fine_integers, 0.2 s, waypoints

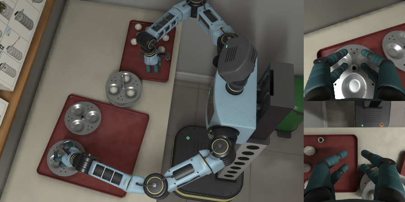R 378 -228 855, -22 1 -98, 1 100 1, 29, tips 19 -22 131, 19 22 131, -19 22 131, -19 -22 131. L 729 247 818, 65 -36 -67, -48 -88 0, 28, tips 19 22 131, 19 -22 131, -19 -23 131, -19 23 131. Base. Camera 305 699 2390, 4 -44 -90, -99 -14 3
37818,-22796,85471,-118,-29218,-93,2850,1859,-2225,13125,1857,2245,13109,-1857,2215,13073,-1857,-2222,13085,72940,24720,81751,26165,-6733,11605,2802,1857,2211,13105,1857,-2211,13122,-1857,-2314,13103,-1857,2275,13098,0,0,0

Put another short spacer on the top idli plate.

33497,-30531,82947,5,-28350,-63,2862,1859,-2230,13122,1857,2257,13103,-1857,2225,13067,-1857,-2233,13079,72940,24735,81751,26177,-6730,11606,2799,1857,2225,13050,1857,-2167,13057,-1857,-2361,13171,-1857,2245,13090,-18,-4,0
